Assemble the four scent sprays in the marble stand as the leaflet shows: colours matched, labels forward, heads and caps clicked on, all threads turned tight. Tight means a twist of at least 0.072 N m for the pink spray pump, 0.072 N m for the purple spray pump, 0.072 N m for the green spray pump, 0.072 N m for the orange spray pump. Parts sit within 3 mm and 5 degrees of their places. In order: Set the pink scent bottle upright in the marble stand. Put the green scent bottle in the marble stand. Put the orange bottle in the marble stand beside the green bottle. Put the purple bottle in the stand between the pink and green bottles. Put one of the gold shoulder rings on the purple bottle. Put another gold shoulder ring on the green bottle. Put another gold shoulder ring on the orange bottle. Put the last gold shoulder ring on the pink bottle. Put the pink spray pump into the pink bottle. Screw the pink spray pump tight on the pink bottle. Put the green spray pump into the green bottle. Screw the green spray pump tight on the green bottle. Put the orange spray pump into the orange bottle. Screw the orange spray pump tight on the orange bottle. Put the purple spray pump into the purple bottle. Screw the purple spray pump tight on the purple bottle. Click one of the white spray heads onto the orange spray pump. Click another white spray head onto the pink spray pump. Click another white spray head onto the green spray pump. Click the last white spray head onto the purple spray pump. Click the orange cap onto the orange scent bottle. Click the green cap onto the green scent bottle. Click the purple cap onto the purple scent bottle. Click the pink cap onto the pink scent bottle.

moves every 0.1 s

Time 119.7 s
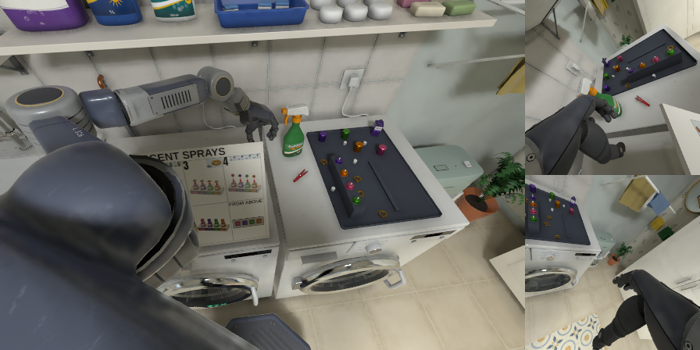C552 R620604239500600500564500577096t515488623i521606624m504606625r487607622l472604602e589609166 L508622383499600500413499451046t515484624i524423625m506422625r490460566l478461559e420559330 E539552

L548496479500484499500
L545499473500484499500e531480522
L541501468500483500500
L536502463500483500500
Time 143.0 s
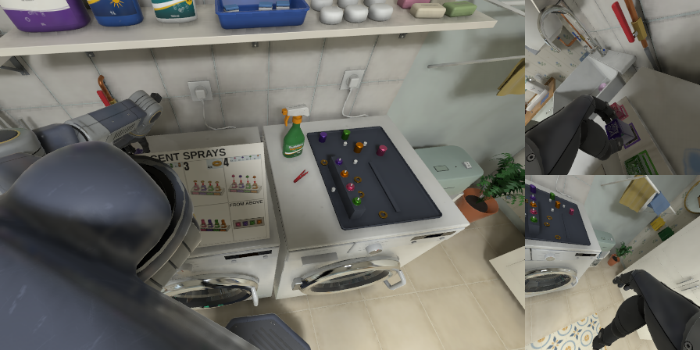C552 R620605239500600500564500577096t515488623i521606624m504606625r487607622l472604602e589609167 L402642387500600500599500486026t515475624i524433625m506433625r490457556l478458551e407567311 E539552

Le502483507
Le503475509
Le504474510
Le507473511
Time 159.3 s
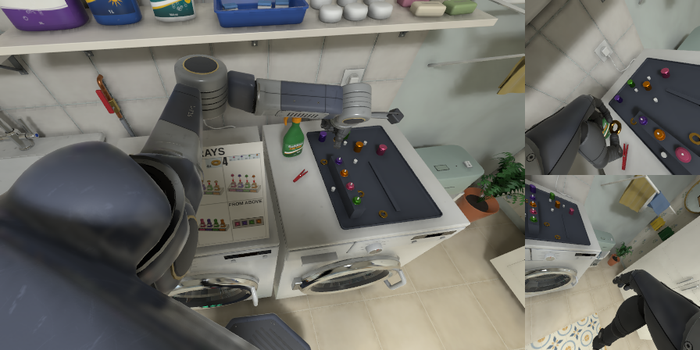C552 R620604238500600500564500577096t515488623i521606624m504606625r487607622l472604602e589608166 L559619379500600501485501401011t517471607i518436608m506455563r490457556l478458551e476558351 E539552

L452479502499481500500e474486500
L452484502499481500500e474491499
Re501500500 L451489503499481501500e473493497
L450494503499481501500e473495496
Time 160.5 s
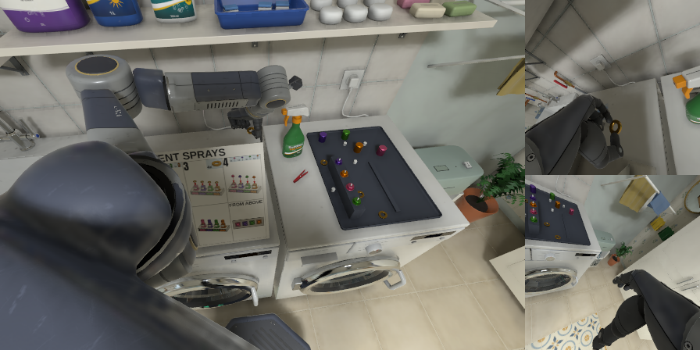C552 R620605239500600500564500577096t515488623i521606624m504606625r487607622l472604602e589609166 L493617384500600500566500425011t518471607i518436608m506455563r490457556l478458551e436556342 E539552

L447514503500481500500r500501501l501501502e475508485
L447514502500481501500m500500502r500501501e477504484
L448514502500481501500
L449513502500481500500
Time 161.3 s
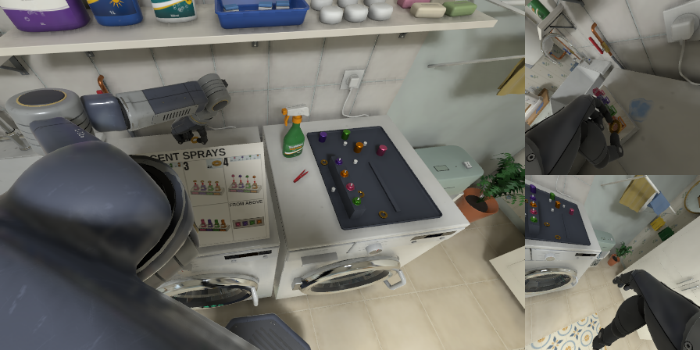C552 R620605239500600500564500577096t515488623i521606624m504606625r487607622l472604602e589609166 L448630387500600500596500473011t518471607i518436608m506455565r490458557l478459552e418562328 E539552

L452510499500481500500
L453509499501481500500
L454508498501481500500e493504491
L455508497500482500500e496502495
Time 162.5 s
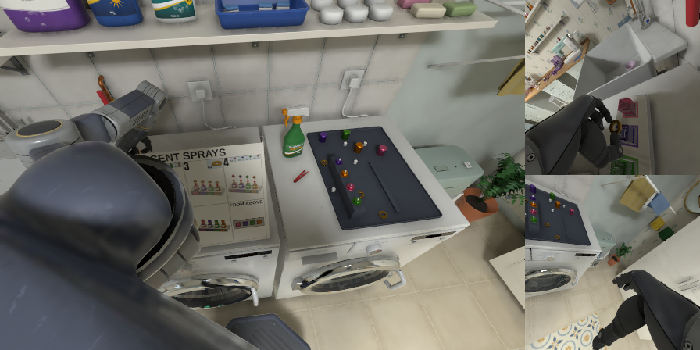C552 R620605239500600500564500577096t515488623i521606624m504606625r487607622l472604602e589609166 L401644386500600500592500540011t518471607i518436608m506455565r490458557l478459552e415572322 E539552

hold
hold
hold
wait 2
L501499498
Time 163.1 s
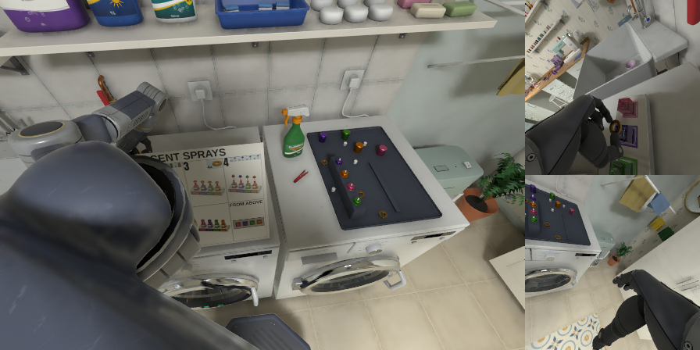C552 R620605239500600500564500577096t515488623i521606624m504606625r487607622l472604602e589609166 L401645386500600500592500540011t518471607i518436608m506455565r490458557l478459552e415572322 E539552

hold
hold
hold
Le500492502
Le501484506
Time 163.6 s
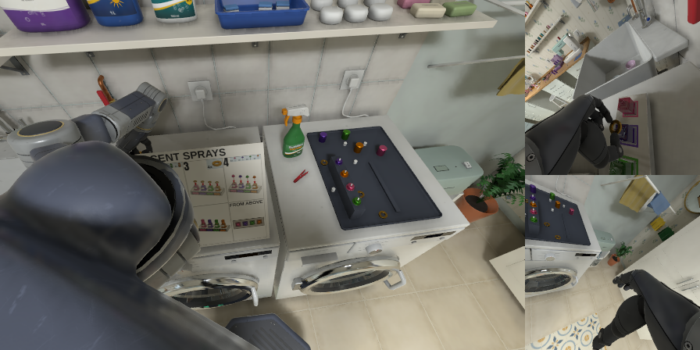C552 R620605239500600500564500577096t515488623i521606624m504606625r487607622l472604602e589609166 L401645386500600500592500540011t518471607i518436608m506455565r490458557l478459552e415571323 E539552

Le502480507
L500499499e504480509
Le505481509
Le504485506
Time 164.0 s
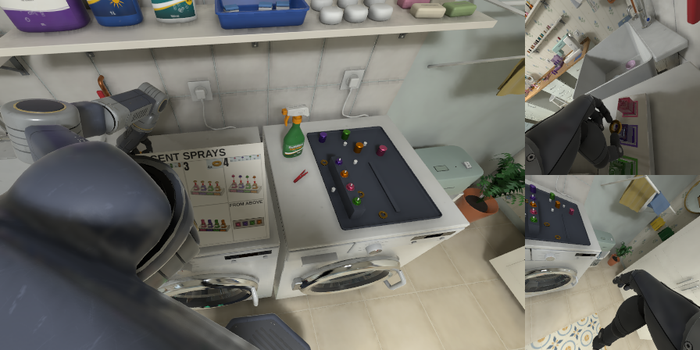C552 R620605239500600500564500577096t515488623i521606624m504606625r487607622l472604602e589609166 L401645386500600500592500540011t518471607i518436608m506455565r490458557l478459552e416563326 E539552

hold
hold
hold
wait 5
L501499499
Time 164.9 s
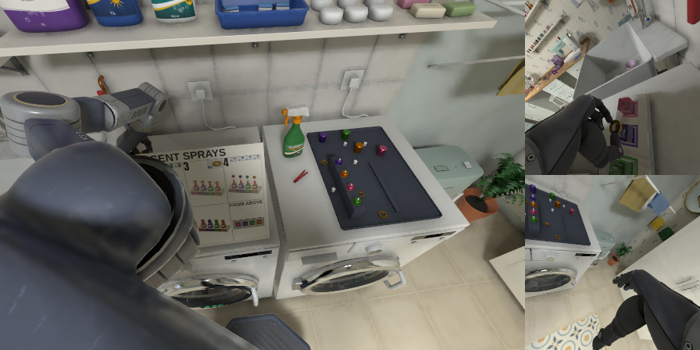C552 R620605239500600500564500577096t515488623i521606624m504606625r487607622l472604602e589609166 L401645386500600500592500540011t518471607i518436608m506455565r490458557l478459552e417561326 E539552

L503500499
L504502500
L503503499
L501503498
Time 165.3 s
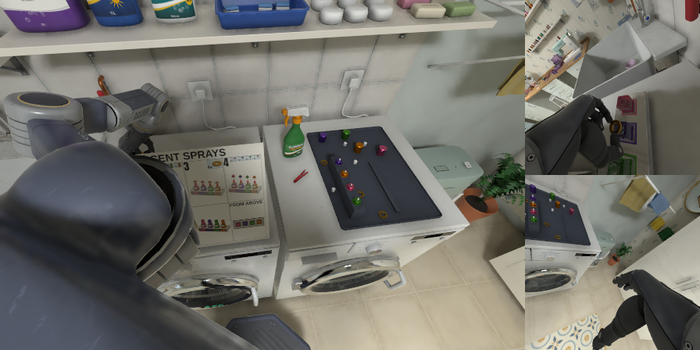C552 R620605239500600500564500577096t515488623i521606624m504606625r487607622l472604602e589609166 L402646386500600500592500540011t518471607i518436608m506455565r490458557l478459552e417562327 E539552

L499503496
L499503496
L499503497
L500503499
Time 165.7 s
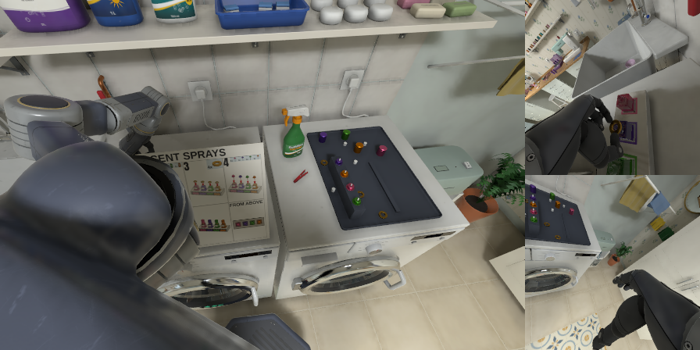C552 R620605239500600500564500577096t515488623i521606624m504606625r487607622l472604602e589609166 L402648385500600500592500540011t518471607i518436608m506455565r490458557l478459552e417563326 E539552

L500504499
L501505499
L500505499
hold
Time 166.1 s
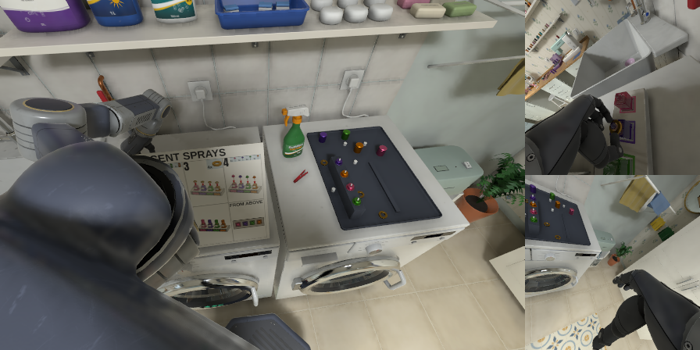C552 R620605239500600500564500577096t515488623i521606624m504606625r487607622l472604602e589609166 L402650385500600500592500540011t518471607i518436608m506455565r490458557l478459552e417564327 E539552

hold
hold
Lt499499499i500502499
Lt500501500i500501500
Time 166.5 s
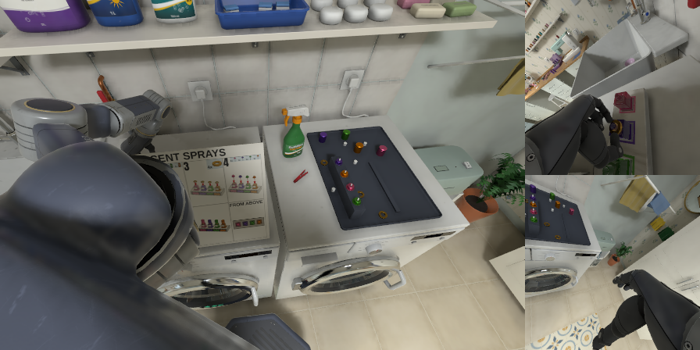C552 R620605239500600500564500577096t515488623i521606624m504606625r487607622l472604602e589609166 L402650385500600500592500540011t517471607i518436608m506455565r490458557l478459552e417564327 E539552

Lt500502500i500498500
Lt500503501i500497500
Lt500504500i500495500
Lt499505500i499494500m500501504r500500503l500500503
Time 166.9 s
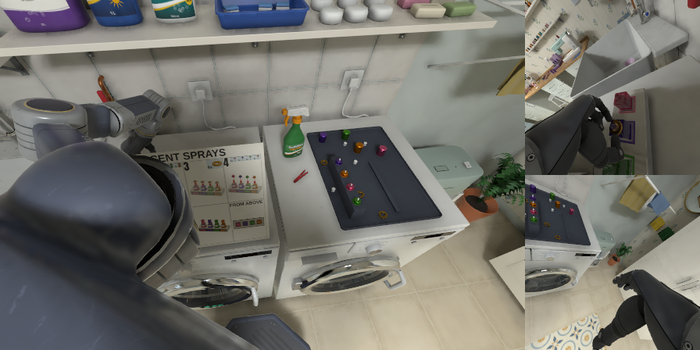C552 R620605239500600500564500577096t515488623i521606624m504606625r487607622l472604602e589609166 L402650385500600500592500540017t517475607i518432608m506455565r490458558l478459552e417564327 E539552

Lm500501507r500501504l500501503
Lm500501507
Lm500500505r500500502l500500502
Lr500500502l500500502
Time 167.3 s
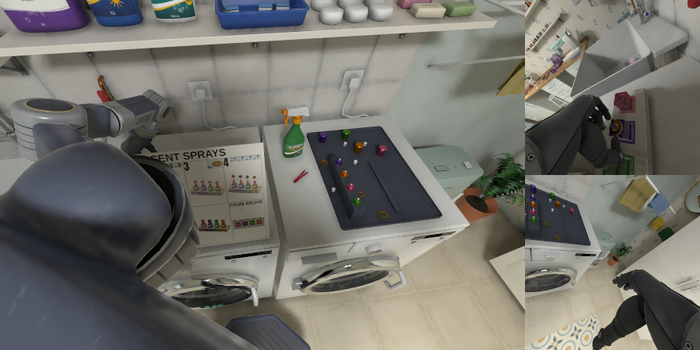C552 R620605239500600500564500577096t515488623i521606624m504606625r487607622l472604602e589609166 L402650385500600500592500540021t517478607i517428608m506456573r490458562l478460556e417564327 E539552

L501496499r500500502
L501489499m500500501r500500502l500500502
L506483500500503501500r500500502l501500502e499486500
L516479501500507500500e499482501
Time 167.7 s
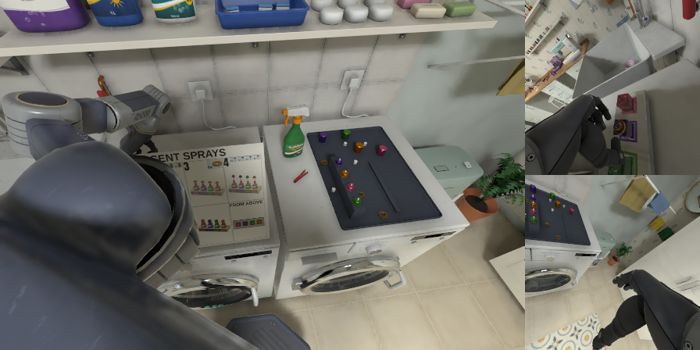C552 R620605239500600500564500577096t515488623i521606624m504606625r487607622l472604602e589609166 L404645386500600500593500537021t516478607i517428608m506456574r490459564l478460558e417561326 E539552

L528478503500511500500e500483500
L537480505500515500500r500501501l500501501e503484503
L543483507500518500500e506486506
L545485507500518500500r500501501e508486507
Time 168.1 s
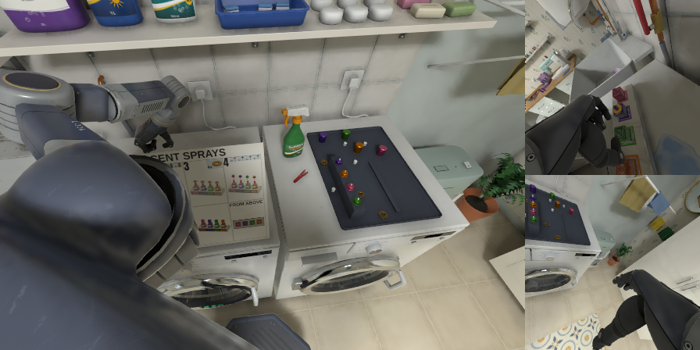C552 R620605239500600500564500577096t515488623i521606624m504606625r487607622l472604602e589609167 L421637388500600500599500514021t516478607i517428608m506456574r490459565l478461560e418554328 E539552

L545487506500518500500e509489508
L545489505500519500500l501500500e510492509
L545490503500519499500e511491509
L546490502500519499500e513491510
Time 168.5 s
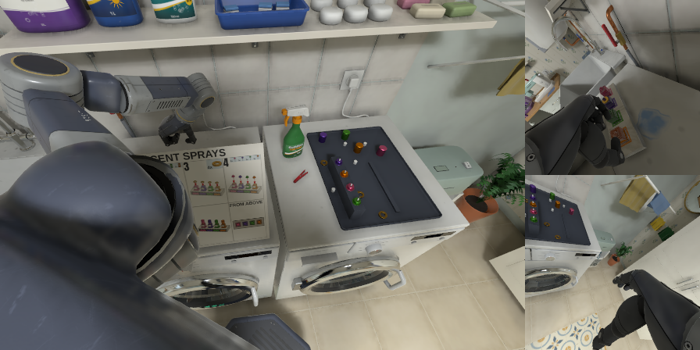C552 R620605239500600500564500577096t515488623i521606624m504606625r487607622l472604602e589609166 L441633390500600500599500486021t516478607i517428608m506456574r490460566l479461560e422549331 E539552

L547488500500518500500e513493510
L548488498500518500500e514492510
L548489497500519500500e515492510
L548489496500519499500e516493510
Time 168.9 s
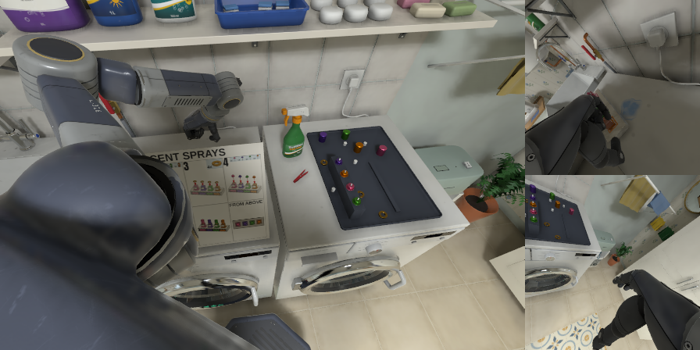C552 R620605239500600500564500577096t515488623i521606624m504606625r487607622l472604602e589609166 L462628390499600500591501458021t516478607i517428608m506456574r490460566l479461560e428546336 E539552

L549488494500518499500e518494511
L549488493500518500500e519494511
L549488492500519500500e521494511
L550488491500519500500e519502511
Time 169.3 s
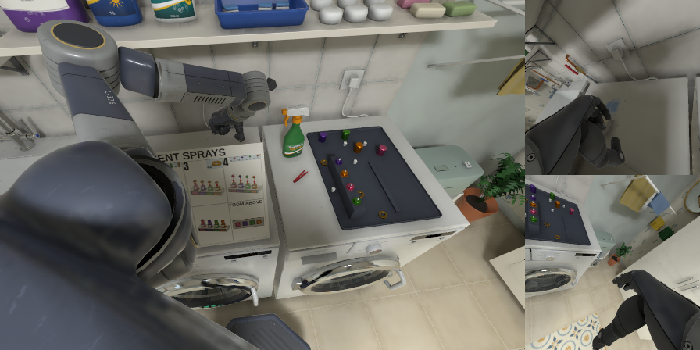C552 R620605239500600500564500577096t515488623i521606624m504606625r487607622l472604602e589609166 L484622387499600500576501435021t516478607i517428608m506456574r490460566l479461560e437543340 E539552

L550488491500519500500e517509511
L550488490500518499500e521506511
L550488489500518499500e525499510
L550488489500519500500e526496509
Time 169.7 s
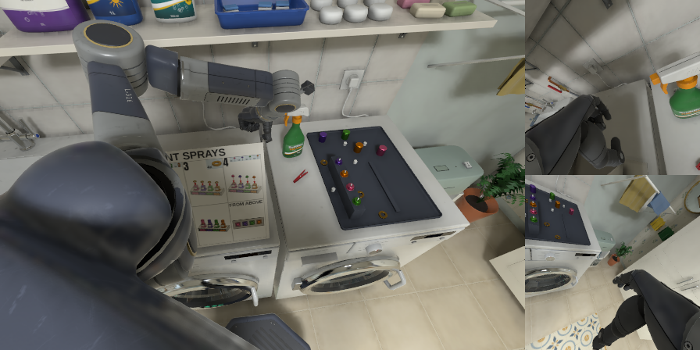C552 R620605239500600500564500577096t515488623i521606624m504606625r487607622l472604602e589609166 L506617382500600500554500416021t516478607i517428608m506456574r490460566l479461560e446544345 E539552

L550489488500519500500e529498509
L550490487500518499500e529499508
L549493487500518499500e528500507
L548494487500519500500e528499505
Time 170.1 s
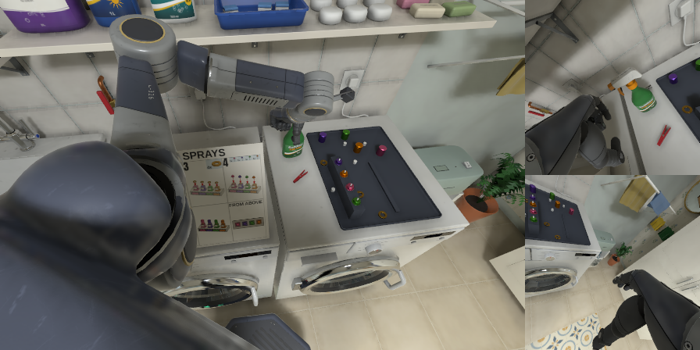C552 R620605239500600500564500577096t515488623i521606624m504606625r487607622l472604602e588609166 L528614377500600500529500404021t516478607i517428608m506456574r490460566l479461560e458544348 E539552

L546497486500519500500e528501504
L545499486500519499500e528503503
L545502486500518499500e527505503
L543505484500518500500e528507502
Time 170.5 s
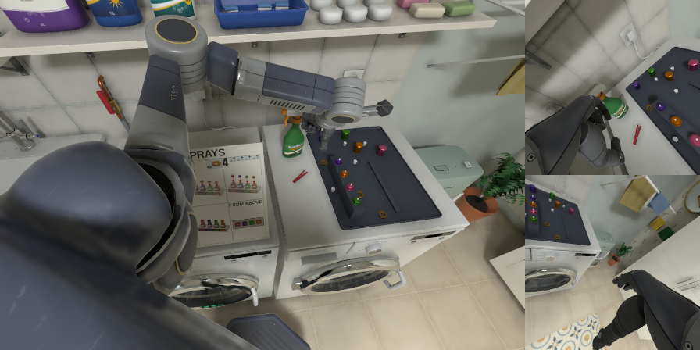C552 R620605239500600500564500577096t515488623i521606624m504606625r487607622l472604602e588609166 L549614371499600500501500400021t516478607i517428608m506456574r490460566l479461560e471544349 E539552

L542508484500519500500e526509501
L541510484500519499500e525511500
L539514482500519499500e525511499
L538517481500519499500e525512498
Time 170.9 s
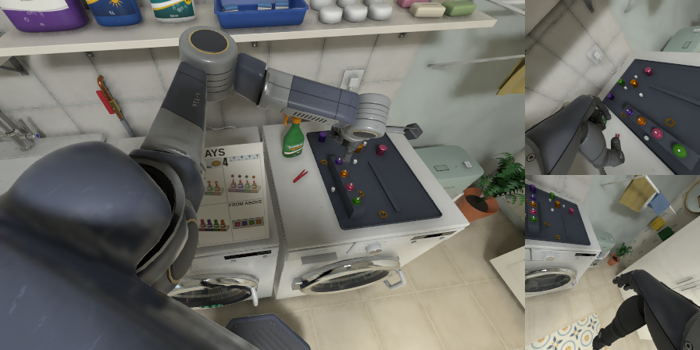C552 R620605239500600500564500577096t515488623i521606624m504606625r487607622l472604602e588609166 L567620363499600500472500404021t516478607i517428608m506456574r490460566l479461560e482548349 E539552

L536521481500518499500
L535525481500518499500
L534529480500519499500
L532532479500519499500e524519495
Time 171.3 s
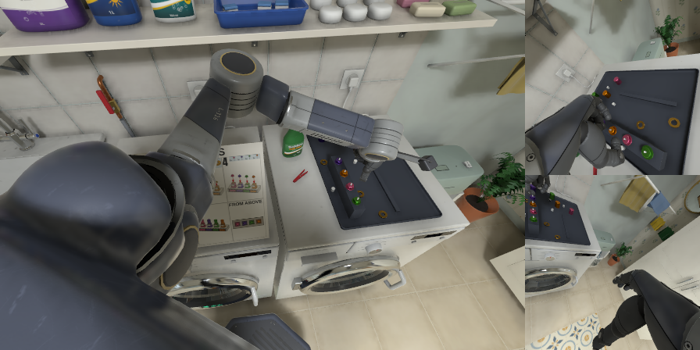C552 R620604239500600500564500577096t515488623i521606624m504606625r487607622l472604602e589609166 L583631355499600500446499416021t516478607i517428608m506456574r490460566l479461560e492556348 E539552

L531535478500518500500
L531536478500518499500
L530536479500518499500
L527535482500516499500e522522487
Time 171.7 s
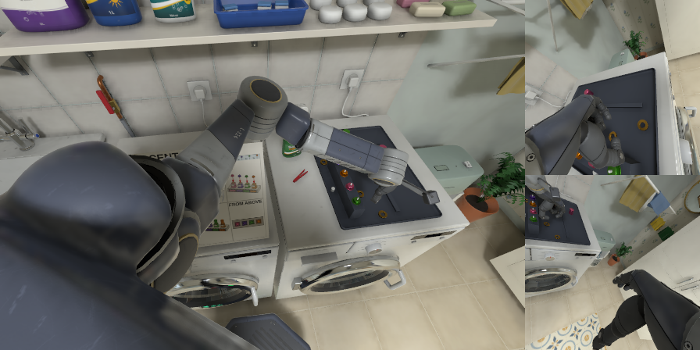C552 R620605238500600500564500577096t515488623i521606624m504606625r487607622l472604602e588609166 L597647345499600500425499434021t516478607i517428608m506456574r490460566l479461560e503566343 E539552

L522532485500513499500e519518487
L515527489500510499500
L509520493500506499500
L504513497500503499500
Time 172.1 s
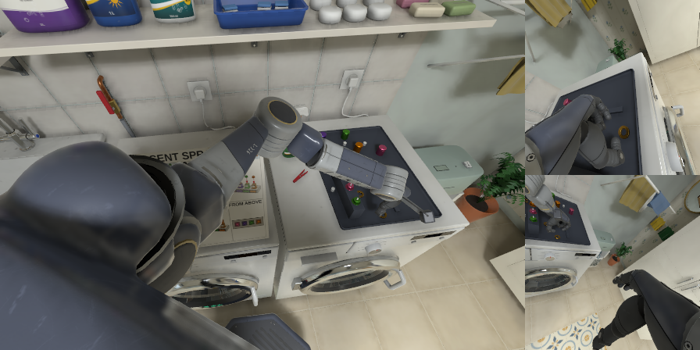C552 R620605238500600500564500577096t515488623i521606624m504606625r487607622l472604602e588609166 L603658341499600500417499444021t516478607i517428608m506456574r490460566l479461560e510574339 E539552

L500507499
hold
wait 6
L498500500
hold
